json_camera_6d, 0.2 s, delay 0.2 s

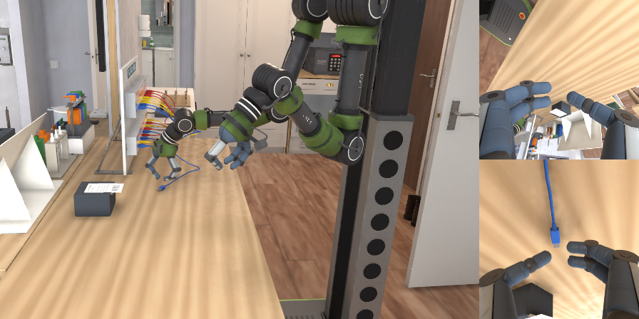R -284 75 1604, -9 99 10, 95 11 -30, 21, tips 0 -19 129, 12 19 130, -12 19 131. L -38 20 1051, -29 81 52, -69 20 -70, 21, tips 0 19 129, 12 -19 130, -12 -18 131. Base. Camera 1429, 5 -95 -31
{"right": {"position": [-0.284, 0.075, 1.604], "rotation": [0.311, -0.066, 0.948, 0.946, 0.112, -0.303], "gripper": 0.021, "thumb": [0.000, -0.019, 0.129], "index": [0.012, 0.019, 0.130], "middle": [-0.012, 0.019, 0.131]}, "left": {"position": [-0.038, 0.020, 1.051], "rotation": [0.664, 0.557, -0.499, -0.690, 0.198, -0.696], "gripper": 0.021, "thumb": [0.000, 0.019, 0.129], "index": [0.012, -0.019, 0.130], "middle": [-0.012, -0.018, 0.131]}, "base": [0.000, 0.000, 0.000]}

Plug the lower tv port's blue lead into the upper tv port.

{"right": {"position": [-0.285, 0.082, 1.611], "rotation": [0.320, -0.065, 0.945, 0.943, 0.114, -0.312], "gripper": 0.021, "thumb": [0.000, -0.019, 0.129], "index": [0.012, 0.019, 0.130], "middle": [-0.012, 0.019, 0.131]}, "left": {"position": [-0.038, 0.020, 1.051], "rotation": [0.664, 0.557, -0.499, -0.690, 0.198, -0.696], "gripper": 0.021, "thumb": [0.000, 0.019, 0.129], "index": [0.012, -0.019, 0.130], "middle": [-0.012, -0.018, 0.130]}, "base": [0.000, 0.000, 0.000]}
